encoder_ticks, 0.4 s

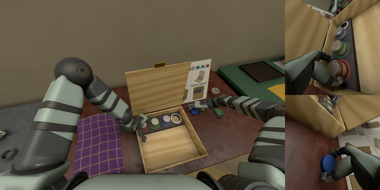R joints 99 53 26 70 -3 -41 -111, 495 -377 814, 1 1 -100, 39 92 1, 58, tips 13 4 105, 19 76 106, 6 73 105, -9 34 55. L joints 113 -1 37 125 22 42 -17, 377 -5 857, -1 -1 -100, -83 56 0, 49, tips 12 -7 104, 21 -69 105, 5 -70 105, -8 -36 46. Torso joints 767. Base. Head 0 53. Camera 130 -3 1492, 60 0 -80, 0 -100 0
3171,2652,2340,2849,2018,1577,786,58,13,4,105,19,76,106,6,73,105,-9,34,55,3330,2034,2467,3471,2303,2528,1850,49,12,-7,104,21,-69,105,5,-70,105,-8,-36,46,767,0,0,2048,2048,2648

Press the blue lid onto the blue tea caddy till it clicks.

3174,2653,2339,2852,2019,1579,785,48,13,7,105,19,71,106,5,68,105,-9,34,55,3447,2117,2486,3555,2268,2452,1771,71,12,3,104,20,-82,105,5,-82,105,-8,-33,52,767,0,0,2048,2049,2648
